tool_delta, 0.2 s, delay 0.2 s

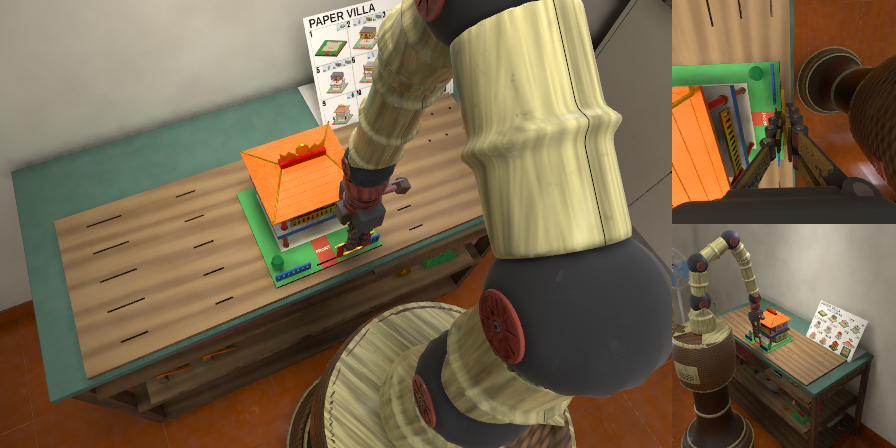R 88 850 419, 1 100 0, 42 0 -91, 3. Base. Camera 984, 5 88 47, 100 -6 0

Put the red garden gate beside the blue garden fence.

R453480527500498500497 B500500500
